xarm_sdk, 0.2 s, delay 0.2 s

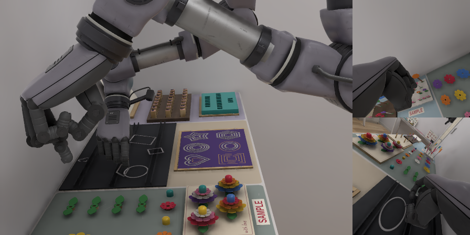R 334 -285 30, 0 0 -100, 18 98 0, 5, tips 15 32 108, 22 61 110, 5 43 74, -11 40 66, -27 38 59. L 393 282 283, 0 0 -100, -100 0 0, 0, tips 21 -44 80, 20 -47 125, 5 -44 74, -11 -40 66, -27 -37 59. Base. Camera 315 870 500, -9 -95 -30, -99 12 -7
right.set_servo_cartesian([333.7, -285.0, 30.4, -179.9, -0.1, 169.9])
right.set_gripper_position(44)
right.move_thumb(15.4, 32.1, 108.3)
right.move_index(22.1, 60.7, 110.1)
right.move_middle(5.0, 43.3, 73.9)
right.move_ring(-11.3, 40.4, 65.8)
right.move_little(-27.1, 38.0, 59.1)
left.set_servo_cartesian([393.4, 281.7, 282.7, 180.0, 0.0, -89.9])
left.set_gripper_position(0)
left.move_thumb(20.6, -44.0, 80.2)
left.move_index(20.4, -47.0, 124.5)
left.move_middle(5.0, -43.8, 74.3)
left.move_ring(-11.3, -39.9, 66.4)
left.move_little(-27.0, -37.4, 59.2)
base.move(0.0, 0.0, 0.0)

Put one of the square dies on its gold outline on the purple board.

right.set_servo_cartesian([334.4, -285.8, 16.1, -180.0, -0.2, 170.0])
right.move_thumb(15.4, 32.2, 108.3)
right.move_index(22.3, 60.6, 110.0)
right.move_middle(5.0, 43.3, 74.0)
right.move_ring(-11.5, 40.4, 65.3)
right.move_little(-27.2, 38.0, 59.1)
left.set_servo_cartesian([393.7, 281.4, 282.8, 180.0, 0.0, -89.9])
left.move_thumb(20.5, -44.1, 80.3)
left.move_index(20.3, -47.5, 124.3)
left.move_middle(5.0, -43.8, 74.2)
left.move_ring(-11.2, -39.9, 66.3)
left.move_little(-26.9, -37.4, 59.1)
base.move(-0.1, 0.0, 0.0)
